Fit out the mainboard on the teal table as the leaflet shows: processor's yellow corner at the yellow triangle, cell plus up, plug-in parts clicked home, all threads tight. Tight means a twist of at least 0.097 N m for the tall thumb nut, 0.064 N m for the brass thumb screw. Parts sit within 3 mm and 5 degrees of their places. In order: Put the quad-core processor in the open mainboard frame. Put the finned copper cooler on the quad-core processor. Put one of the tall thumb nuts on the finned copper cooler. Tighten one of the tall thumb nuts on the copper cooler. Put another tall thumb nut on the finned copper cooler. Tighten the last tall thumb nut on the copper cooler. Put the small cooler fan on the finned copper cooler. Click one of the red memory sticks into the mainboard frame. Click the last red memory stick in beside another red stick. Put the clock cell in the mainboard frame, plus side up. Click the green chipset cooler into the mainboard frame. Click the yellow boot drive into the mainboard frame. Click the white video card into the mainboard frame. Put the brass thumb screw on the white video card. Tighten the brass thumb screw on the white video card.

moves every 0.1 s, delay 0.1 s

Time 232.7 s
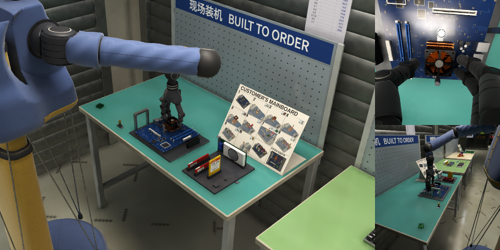C533 R485805742501600500433501575083t500446680i515551681m485551681e518681648

Rt500506498i500494498m500494498
Rt500510499i500495498m500495498
Rt500508500
hold
Rt500503500
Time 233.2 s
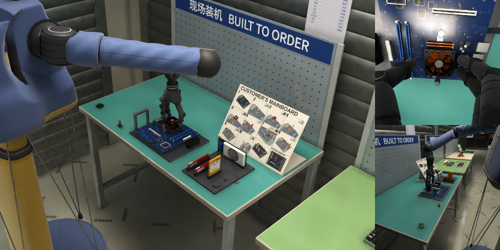C533 R485805742501600500433501575079t500447677i515549679m485549679e518681648

hold
hold
R499488498499499500500t500496500i500505500m500505500
R501479495499497500500t500487500i500513500m500513500e502480496
R506477485499490499500t500479500i500521500m500521500e502472489
R510481472498482498500t500478500i500525500m500525500e501478476
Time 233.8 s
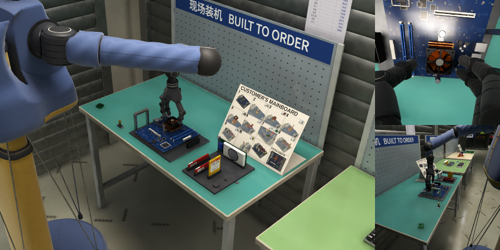C533 R485801741501600499432502573086t500445677i515554679m485554679e518677647

R515487459497474498500t500482500i500520499m500520499e499486463
R520493451496470498500t500487499i500512499m500512499e497490456
R522498447495467498500t500491499e495493454
R523500446495465499500e492496452
R522503446494465499500t500499500e492497452
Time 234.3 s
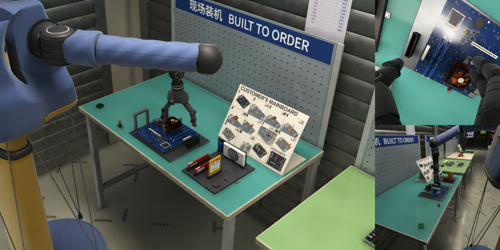C533 R494795719506600495406507533140t500418677i515580678m485580678e517668628

R521504448494466499500e490499454
R521505447494466499500e487501453
R522504447494467500500e485499455
R521508448493468500500e485502459
R521507451493469500500e485502461
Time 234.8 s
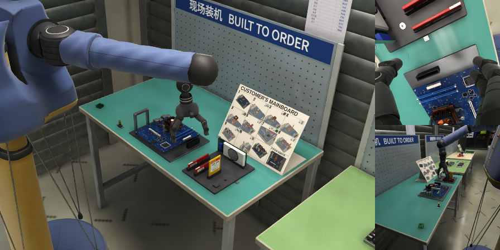C533 R507798690510599490405506469141t500417677i515581678m485581678e511667603

R517506458494473500500
R514505466495478500500
R510504473496483501500
R507502481497488501500
R503500490498494500500
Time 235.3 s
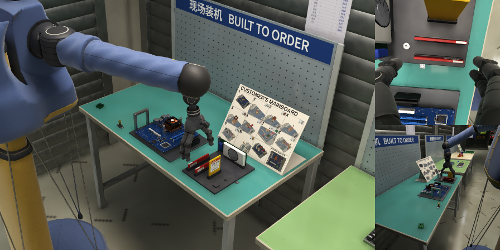C533 R516802669513598486429500430141t500417677i515581678m485581678e504668585

hold
hold
hold
R498507502500501499500
R497516503
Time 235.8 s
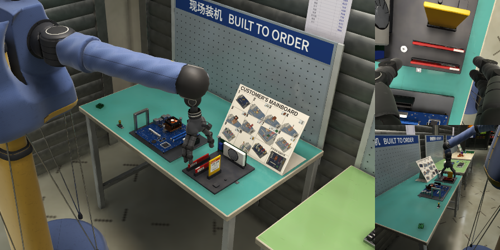C533 R517803666514598485433498426141t500417677i515581678m485581678e503668584

R497519504
R498519503500501500500
R498515501
R498511500
R498504500
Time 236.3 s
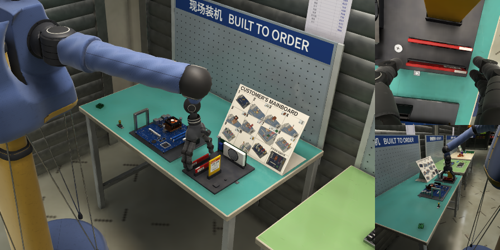C533 R517813667514598484432498427141t500417677i515581678m485581678e505671589

hold
hold
Rt500509500i500492500m500492500
R499499500t500513500i500488500m500488500
Ri500488500m500488500
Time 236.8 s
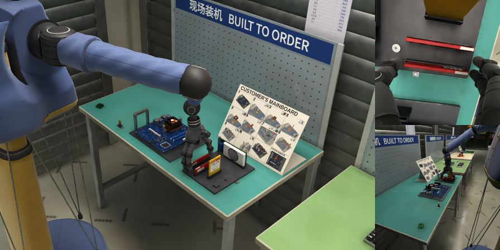C533 R517814667514598485432498427137t500419677i515579678m485579678e505672589

Rt500501500i500488500m500501500
Rt500494500i500488500
Ri500488500
Ri500488500
Rt500507501i500499500m500496501
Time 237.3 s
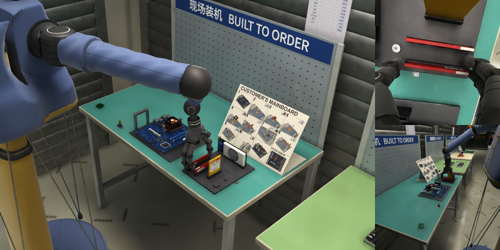C533 R517814667514598485432498427124t500421676i515559678m485576678e505672589

Rt500513501i500499500m500492501
Rt500511500i500496500m500492500
Rt500503500i500497500m500497500
Rt500506501i500495500m500494501
Rt500510502i500494500m500490503
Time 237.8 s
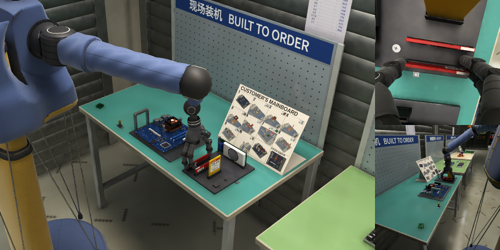C533 R517814667514598485432498427115t500426676i515552678m485575677e505672589

Rt500511502
Rt500514501i500492500m500486502
Rm500486501
hold
hold
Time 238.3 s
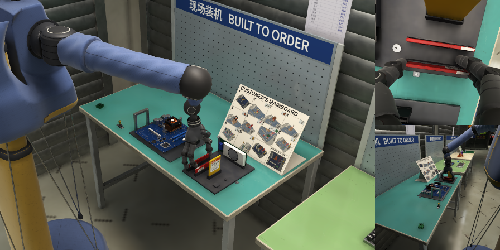C533 R517814668514598485432498427110t500428677i515544678m485575678e505672589

hold
R497488501t500515501i500498499m500483502
R496478504t500523501i500492498m500477502
R492476517t500526501i500491498m500475502
R488480531499500500500t500528500i500490498m500471501
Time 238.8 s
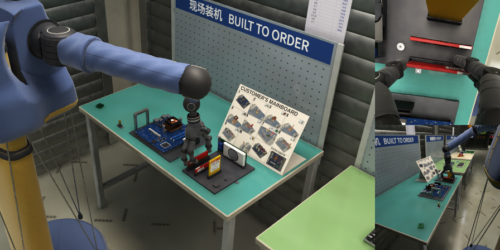C533 R516809669514598485432499427105t500430676i515538677m485577677e505671588

R484486547t500525500m500468502
R482491556m500466502e521499557
R480494561i500499500
R479495560
R478498560
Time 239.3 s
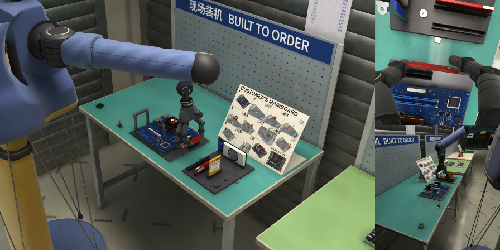C533 R508803696515598484432499427100t500433677i515531675m485579676e514670613

R479500557e509502563
R481501551500499501500e506493560
R484502542e503490551
R489504531e501497535
R492504521501500500500
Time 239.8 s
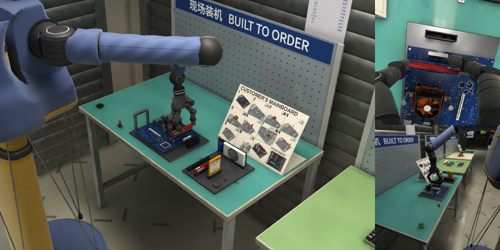C533 R499805723514598484432498427100t500433676i515531675m485579676e519669647

R495503510
hold
hold
hold
R498499501
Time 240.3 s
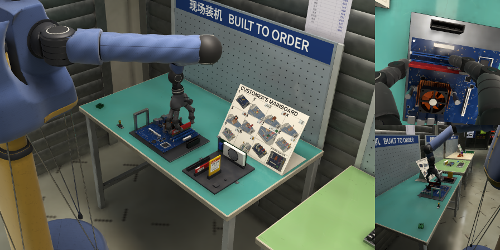C533 R498806727514598484432498426100t500433676i515531675m485579676e518669654

R499501501
R500503501501500500500
R500503501
R499502501
R498502500
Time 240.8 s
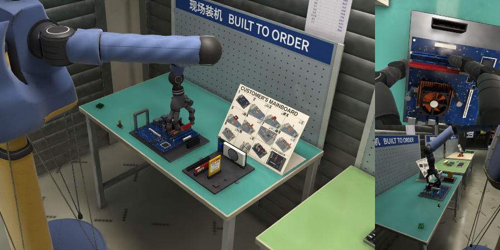C533 R498808728514598485432498426100t500433676i515531675m485579676e518670653

R498503500
R499503500
R499502500
hold
hold
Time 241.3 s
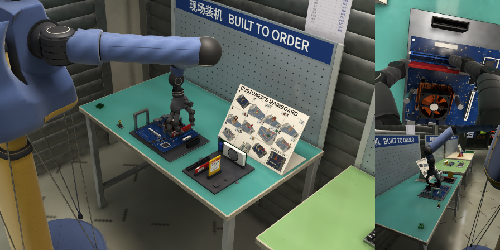C533 R498810728514598485432499426100t500433676i515531675m485579676e518671654

R498499500
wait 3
R499499500t500527499i500497500m500460502
R499500500t500534498i500492498m500454501
R500501501t500535498i500491498m500453501
R500501501t500536497i500492497m500451500
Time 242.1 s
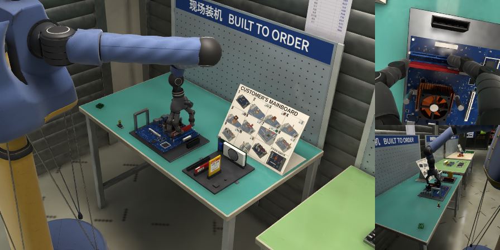C533 R498811728514598485432499426097t500434676i515526674m485579676e518672654

R499501501m500450500
R499502501
R499503500
R499504500
R499504499
